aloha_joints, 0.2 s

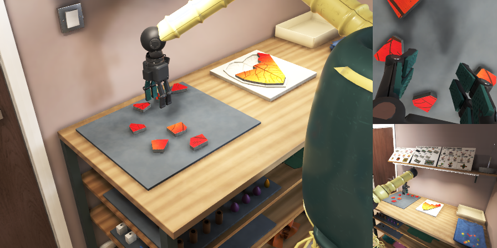R joints 114 13 51 86 -61 -62 -33, 807 37 88, 0 0 -100, -100 -1 0, 65. Torso joints 596. Base. Camera -217 861 855, 60 -57 -56, -70 -71 -3
[1.991, 0.223, 0.891, 1.503, -1.060, -1.077, -0.578, 0.58, 0.596, 0.000, 0.000, 0.000]

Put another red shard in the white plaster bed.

[1.978, 0.119, 0.899, 1.434, -1.009, -1.072, -0.469, 0.58, 0.596, 0.000, 0.000, 0.000]
